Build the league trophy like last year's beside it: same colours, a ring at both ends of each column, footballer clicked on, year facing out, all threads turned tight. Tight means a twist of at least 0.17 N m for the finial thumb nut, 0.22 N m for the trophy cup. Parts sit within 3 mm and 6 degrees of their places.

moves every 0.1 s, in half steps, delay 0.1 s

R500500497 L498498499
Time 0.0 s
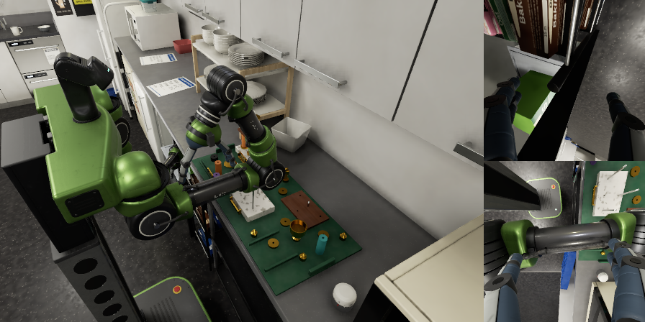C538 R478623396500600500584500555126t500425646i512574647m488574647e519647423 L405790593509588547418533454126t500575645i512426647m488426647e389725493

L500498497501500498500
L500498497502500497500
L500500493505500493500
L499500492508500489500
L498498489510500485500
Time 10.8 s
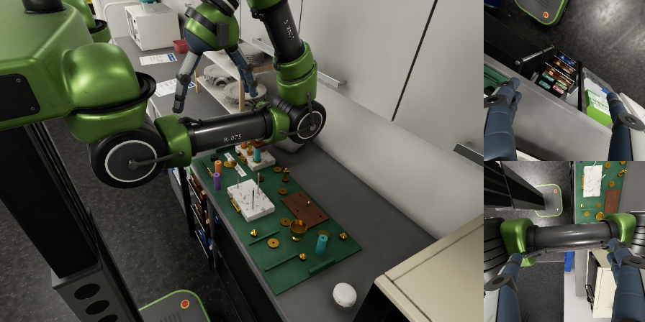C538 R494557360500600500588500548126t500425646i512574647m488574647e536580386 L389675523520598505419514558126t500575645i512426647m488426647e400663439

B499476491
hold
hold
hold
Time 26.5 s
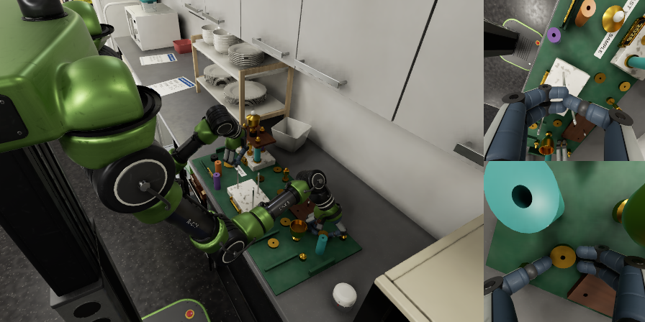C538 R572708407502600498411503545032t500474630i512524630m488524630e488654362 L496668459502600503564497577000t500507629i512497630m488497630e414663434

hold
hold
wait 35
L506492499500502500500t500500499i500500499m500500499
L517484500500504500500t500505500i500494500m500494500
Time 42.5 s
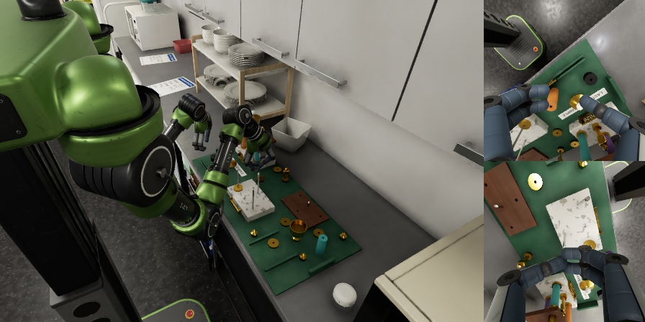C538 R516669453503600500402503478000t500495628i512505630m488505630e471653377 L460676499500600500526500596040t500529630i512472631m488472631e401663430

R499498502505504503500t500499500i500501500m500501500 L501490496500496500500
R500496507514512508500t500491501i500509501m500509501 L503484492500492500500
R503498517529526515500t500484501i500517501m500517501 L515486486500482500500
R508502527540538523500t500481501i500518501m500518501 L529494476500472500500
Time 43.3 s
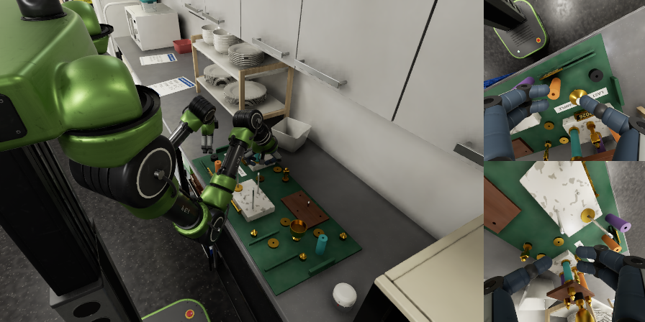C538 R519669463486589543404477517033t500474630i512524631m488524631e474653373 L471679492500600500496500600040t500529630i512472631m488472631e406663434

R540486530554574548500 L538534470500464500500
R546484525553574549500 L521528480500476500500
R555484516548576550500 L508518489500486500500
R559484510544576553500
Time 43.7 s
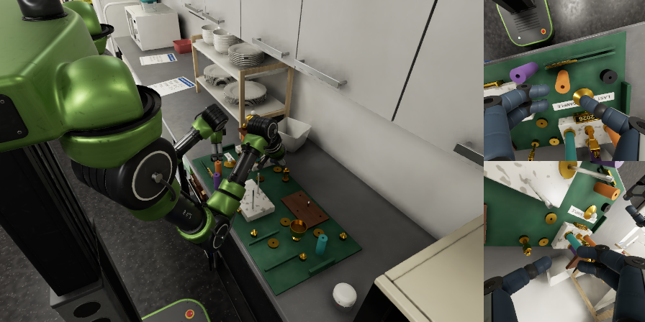C538 R526667468488570570425447540033t500474630i512524631m488524631e477654370 L475683489500600500482500598040t500529630i512472631m488472631e408663435

R568486501540578555500
R573490493537578555500
R579496482533580557500
R582502474529580557500
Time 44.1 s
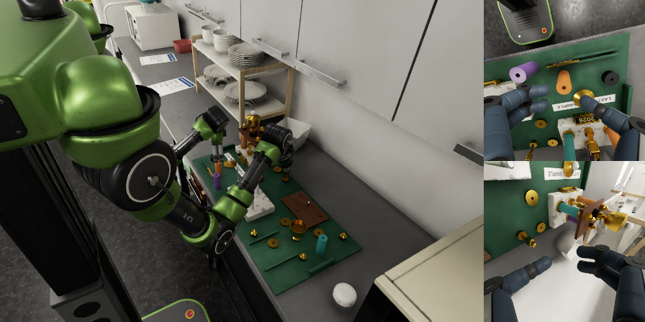C538 R538665468504552586468420550033t500474630i512524631m488524631e481655367 L475683489500600500481500598040t500529630i512472631m488472631e408663435

R584510463525582559500
R585516459522582559500
R582524450518582561500
R579530443513580562500
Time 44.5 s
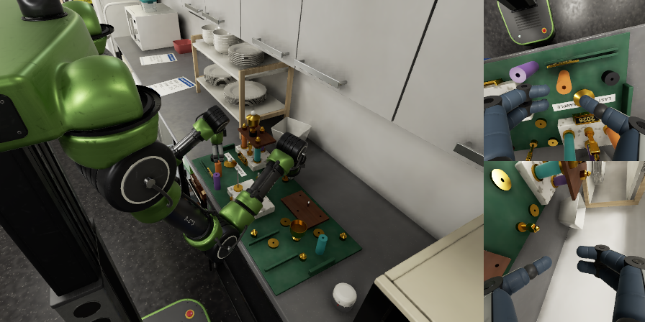C538 R553667462528546584520411541033t500474630i512524631m488524631e484654364 L475683489500600500481500598040t500529630i512472631m488472631e408663435

R575538435509580565500
R569544429504580564500
R562550421500580566500
R554554418496580565500
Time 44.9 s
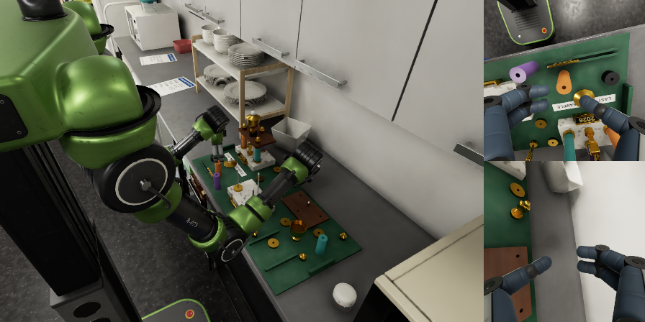C538 R566674451545557569566427518033t500474630i512524631m488524631e488654362 L475683489500600500481500598040t500529630i512472631m488472631e408663435

R543558413492578568500
R534562409487576567500
R524562407485576567500
R515558405481574570500
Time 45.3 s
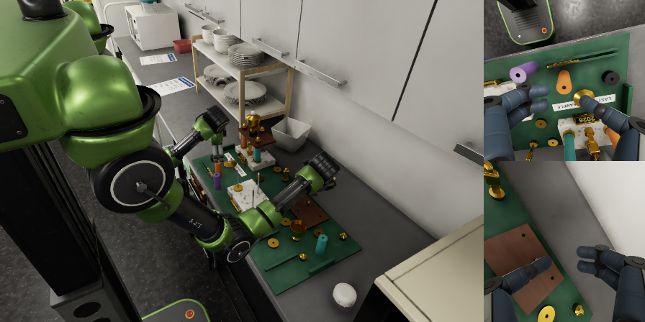C538 R573687434542581541591462481033t500474630i512524631m488524631e494652361 L475683489500600500481500598040t500529630i512472631m488472631e408663435

R504556403476572569500
R495550402474570569500
R489544404469568569500
R484536411468562563500
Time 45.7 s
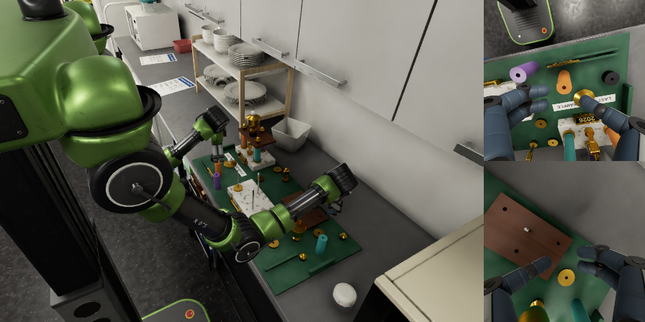C538 R573695419521596518587490452033t500474630i512524631m488524631e500649359 L475683489500600500481500598040t500529630i512472631m488472631e408663435

R483526430473548549500
R483518451480532535500
R488510472489516519500
hold
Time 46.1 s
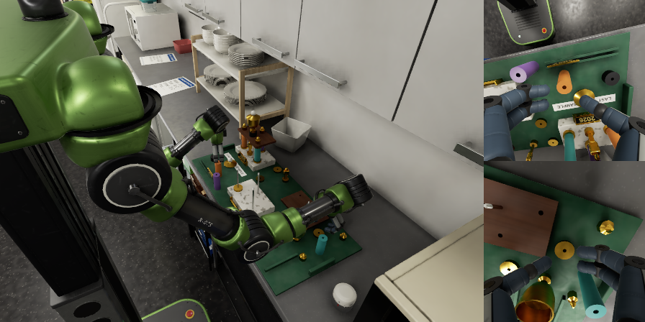C538 R570699409499600502575502434033t500474630i512524631m488524631e505646359 L475683489500600500481500598040t500529630i512472631m488472631e408663435

R496500495498502503500
R498498499
hold
hold
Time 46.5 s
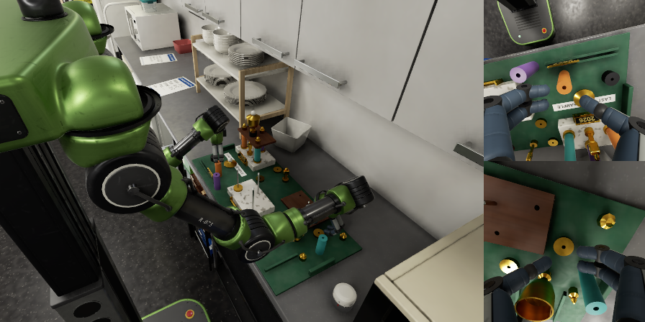C538 R570699409498600501575502433033t500474630i512524631m488524631e505646359 L475683489500600500481500598040t500529630i512472631m488472631e408663435

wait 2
R497500500
R496500502
hold
R497498500
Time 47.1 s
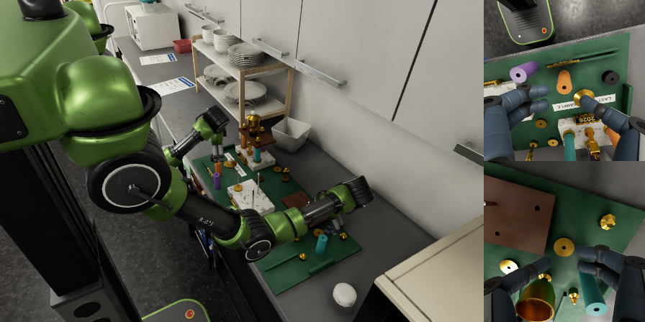C538 R569699409498600501575502433033t500474630i512524631m488524631e505646359 L475683489500600500481500598040t500529630i512472631m488472631e408663435

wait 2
Lt500502502i500498502m500498502
Lt500512510i500488509m500489509
Lt500529516i500472516m500472516
Lt500538514i500465514m500465514
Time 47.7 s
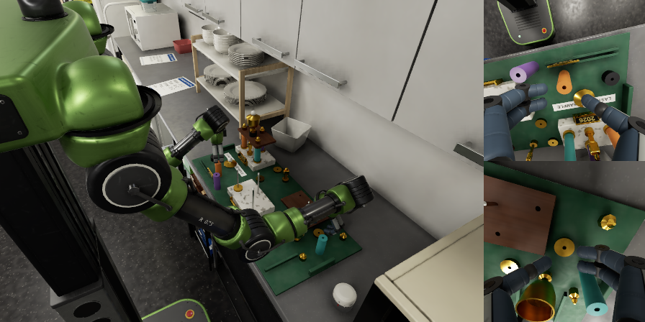C538 R569699409498600501575502433033t500474630i512524631m488524631e505646359 L475683489500600500481500598064t500541640i512460640m488460641e408663435

Lt500532506i500470507m500470507
hold
Lt500509499i500489499m500490499
hold
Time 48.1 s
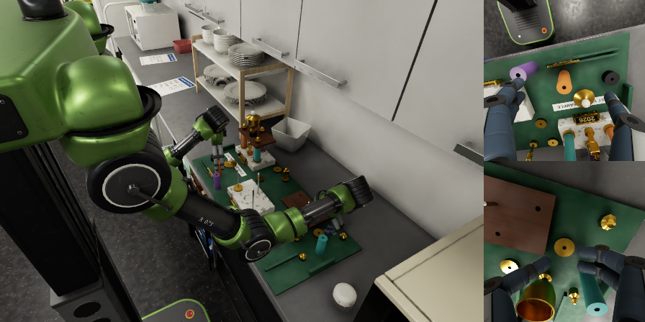C538 R569699409498600501575502433033t500474630i512524631m488524631e505646359 L475683489500600500481500598126t500574646i512428647m488428647e408663435

hold
R497524498 Lt500490500i500509500m500509500
R497546498 Lt500488500i500512500m500512500
R497552498 Lt500489499i500511499m500511499
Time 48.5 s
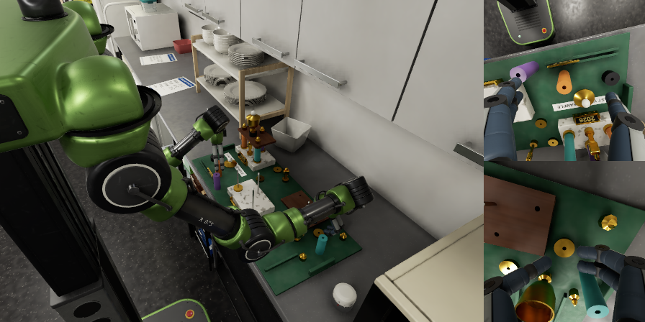C538 R569704409498600501575503433033t500474630i512524631m488524631e505646359 L475683489500600500481500598112t500565646i512436647m488437647e408663435

R498540499501500498500 Lt500490499i500510499m500510499
R497522500 Lt500489500i500511500m500511500
Lt500488500i500512500m500512500
Lt500488500i500512500m500512500
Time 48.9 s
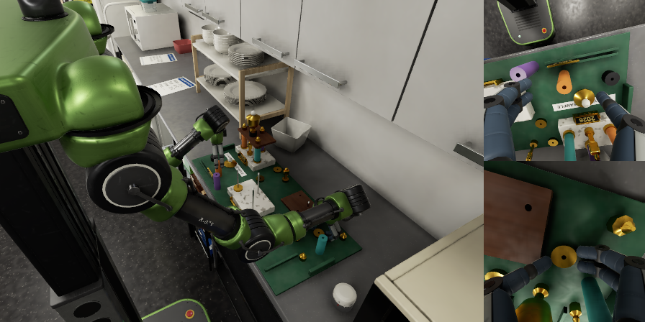C538 R569708409498600502575502433033t500474630i512524631m488524631e505646359 L475683489500600500481500598090t500555646i512447647m488447647e408663435

Lt500489500i500512500m500512500
R498498499 Lt500488500i500512500m500512500
Lt500488500i500512500m500512500
Lt500488500i500512500m500512500
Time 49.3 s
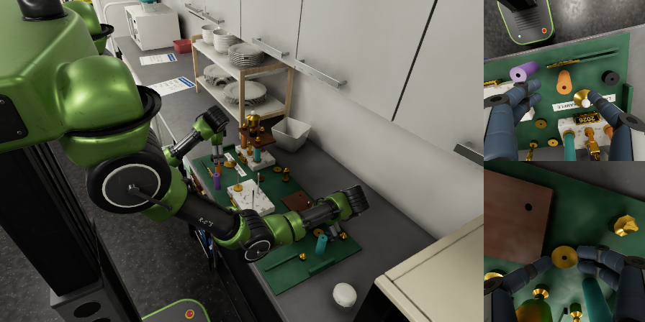C538 R569708409498600502575502434033t500474630i512524631m488524631e505646359 L475683489500600500481500598062t500541646i512461647m488461647e408663435

Lt500488500i500512500m500512500
Lt500498500i500501500m500501500
Lt500490498i500508499m500508499
Lt500495500i500504500m500504500
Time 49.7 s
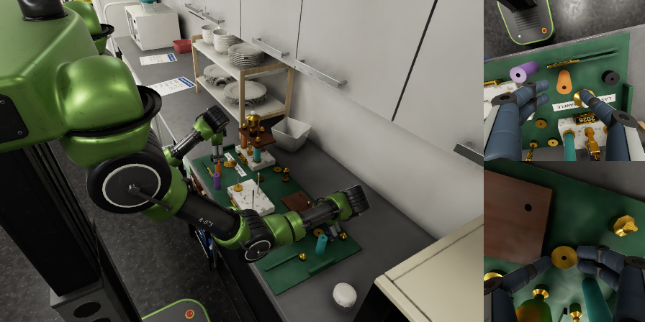C538 R569708409498600502575502433033t500474630i512524631m488524631e505646359 L475683489500600500481500598045t500532645i512469647m488469647e408663435

Li500505500m500505500
Lt500495499i500504499m500504499
Rt500503500i500497500m500497500 Lt500499500i500501500m500501500
Rt500505500i500495500m500495500 Li500501500m500501500
Rt500505500i500495500m500495500 L498498499
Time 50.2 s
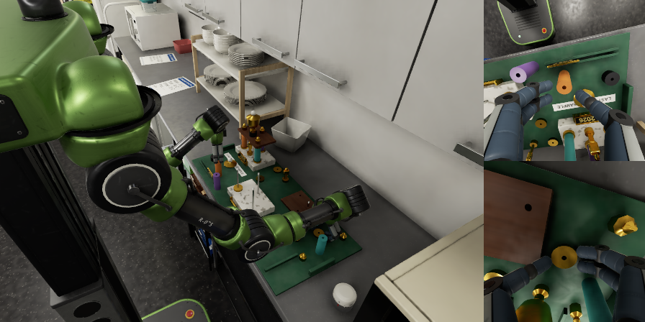C538 R569708409498600502575502433031t500476630i512523631m488523631e505646359 L475683489500600500481500598033t500525645i512474646m488475646e408663435

Rt500505500i500495500m500495500
Rt500505500i500495500m500495500
Rt500501499i500499499m500499499 L498498499
Rt500504497i500498498m500498498
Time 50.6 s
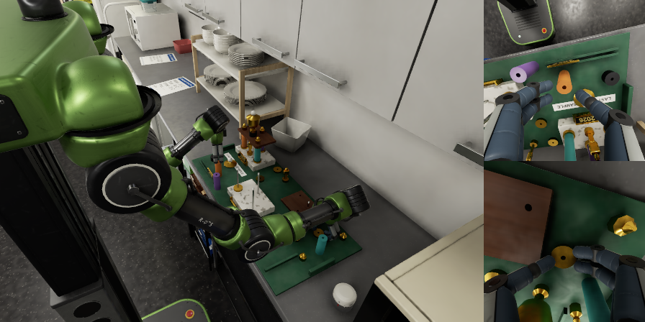C538 R569708409498600502575502433024t500479630i512520631m488520631e505646359 L475683489500600500481500598034t500526645i512475646m488475646e408663435

Rt500506496i500496497m500496497
R498498499i500496498
R497488498
R496476499 L498500499
R482462512500502500500
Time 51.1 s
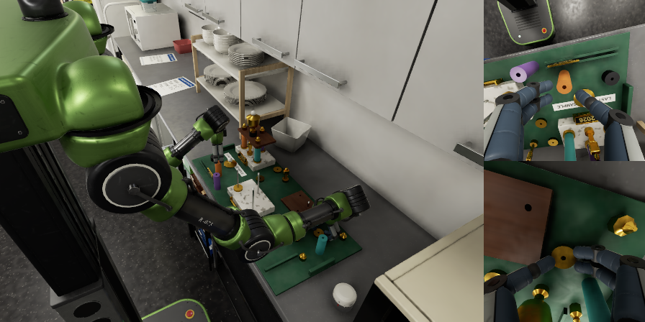C538 R569707409498600502575502433024t500479629i512520631m488520631e505646359 L475683489500600500481500598034t500526645i512475646m488475646e408663435

R462448530500504500500
R440438548500506500500
R422432560500508500500
R413430569500510500500
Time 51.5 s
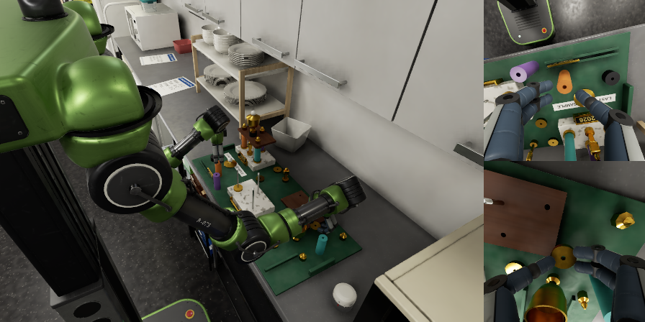C538 R563699414499600502573502432024t500479629i512520631m488520631e499649360 L475683489500600500481500598034t500526645i512475646m488475646e408663435

R409432571500512500500
R408434572502512501500
R408436572502512501500
R407436574502510501500
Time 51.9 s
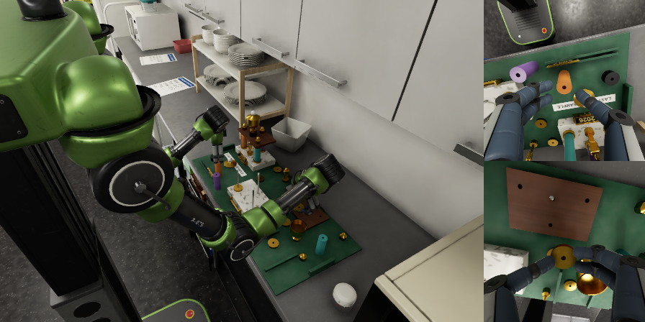C538 R546686428499600502568502427024t500479629i512520631m488520631e492652363 L475683489500600500481500598034t500526645i512475646m488475646e408663435

R407438574500510500500
R407440574500510500500
R405442573502512501500
R407444574502512501500
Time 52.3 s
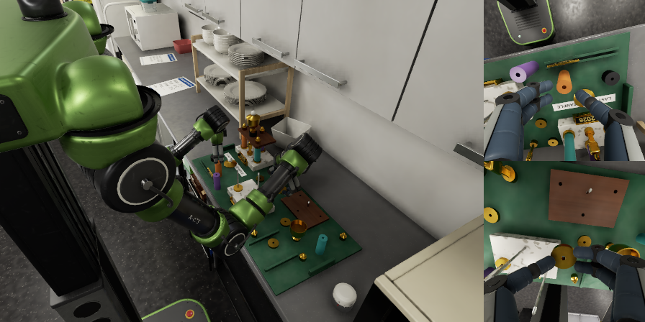C538 R531676440499600502563502423024t500479629i512520631m488520631e487652367 L475683489500600500481500598034t500526645i512475646m488475646e408663435

R409448571502512501500
R426462558
R444476542500506500500
R468490522
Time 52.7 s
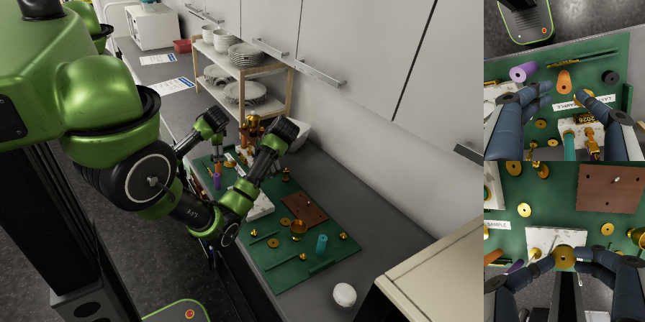C538 R518669451499600502559502419024t500479629i512520631m488520631e483651373 L475683489500600500481500598034t500526645i512475646m488475646e408663435

hold
R494498501502500501500
hold
R500498497
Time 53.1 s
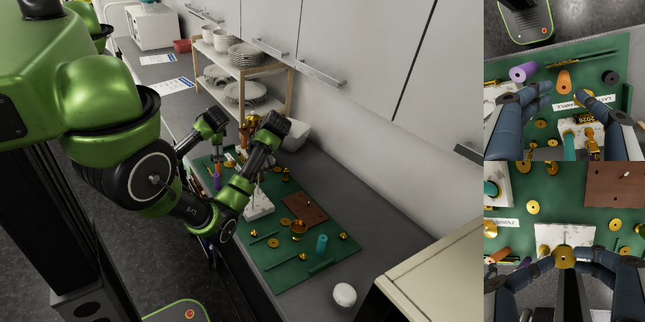C538 R516669453499600502558502419024t500479629i512520631m488520631e482651373 L475683489500600500481500598034t500526645i512475646m488475646e408663435

hold
hold
hold
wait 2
R501512496 L498524499
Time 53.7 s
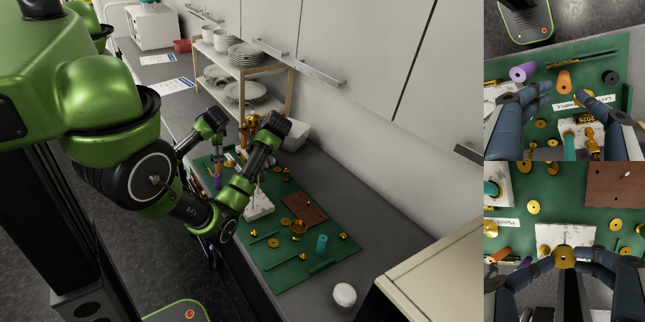C538 R516669452499600502558503419024t500479629i512520631m488520631e482651373 L475683489500600500481500598034t500526645i512475646m488475646e408663435

R502524497 L499552502
R502530497 L497574500500502500500
R501530498 L498578499
R498536499 L500566497
